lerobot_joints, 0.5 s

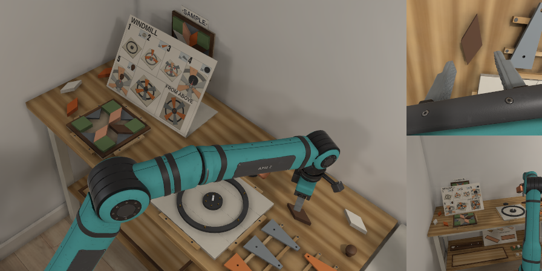R joints 14 22 79 0 79 -133, 855 -191 84, 0 1 -100, -88 -48 0, 58. Camera 74 -638 1176, 45 54 -71, 81 -59 7
{"j1.pos": 13.6, "j2.pos": 22.2, "j3.pos": 78.9, "j4.pos": 0.3, "j5.pos": 78.8, "j6.pos": -132.6, "grip.pos": 53}

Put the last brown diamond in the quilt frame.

{"j1.pos": 14.0, "j2.pos": 22.7, "j3.pos": 79.4, "j4.pos": 0.1, "j5.pos": 77.3, "j6.pos": -133.6, "grip.pos": 53}
